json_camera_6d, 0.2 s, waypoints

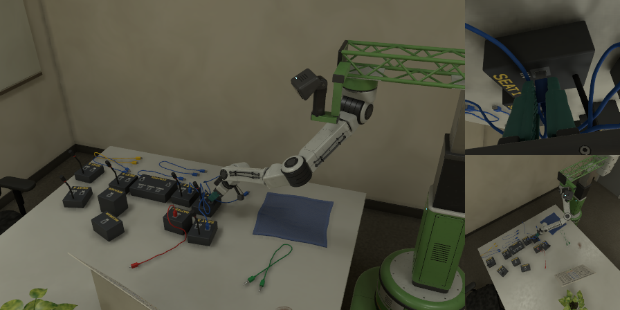R -91 194 2085, -55 55 63, -40 48 -78, 14. Base. Camera 1314, -3 -86 -51
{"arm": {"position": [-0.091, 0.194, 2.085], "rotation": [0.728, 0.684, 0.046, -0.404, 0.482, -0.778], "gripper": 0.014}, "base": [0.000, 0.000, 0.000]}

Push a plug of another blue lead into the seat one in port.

{"arm": {"position": [-0.091, 0.199, 2.088], "rotation": [0.728, 0.684, 0.046, -0.404, 0.482, -0.778], "gripper": 0.000}, "base": [0.000, 0.000, 0.000]}
